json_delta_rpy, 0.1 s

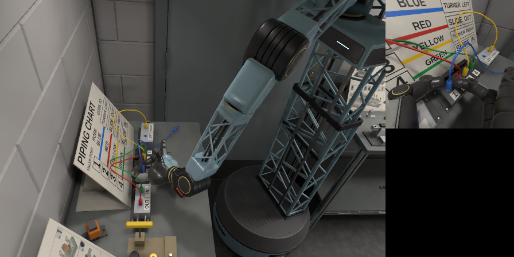R 790 20 78, 40 -79 -47, -89 -45 0, 18, tips 0 -23 158, 30 122 159, 0 19 160, -30 123 158. Camera 958 721 955, -34 -65 -68, -92 38 9

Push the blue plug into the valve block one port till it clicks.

{"arm": {"position": {"x": 0.0, "y": -0.5, "z": 1.6}, "grip": 0.10, "ring": {"ring_x": 0.0, "ring_y": 1.1, "ring_z": -0.3}}}
